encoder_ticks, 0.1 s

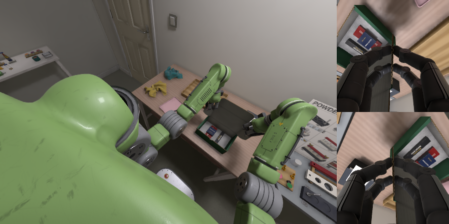R joints -8 4 64 53 122 151 -4, 566 -113 190, 11 9 -99, -66 75 0, 0, tips 18 -5 145, 18 7 146, -18 7 146, -18 -5 145. L joints -5 5 69 43 129 144 -7, 579 132 189, 10 -10 -99, 74 68 0, 0, tips 18 5 145, 18 -7 146, -18 -7 146, -18 5 146. Torso joints 725. Base. Camera 87 47 760, 42 37 -83, 66 -75 0
1960,2090,2780,2650,3434,3767,2001,0,18,-5,145,18,7,146,-18,7,146,-18,-5,145,1993,2101,2838,2537,3514,3686,1967,0,18,5,145,18,-7,146,-18,-7,146,-18,5,146,725,0,0,2048

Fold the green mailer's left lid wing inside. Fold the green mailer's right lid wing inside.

1945,2081,2769,2679,3412,3772,2115,0,18,26,123,18,-37,109,-18,-37,110,-18,36,110,1979,2085,2824,2581,3492,3694,2082,0,18,-27,122,18,37,109,-18,38,107,-18,-38,109,727,0,0,2048
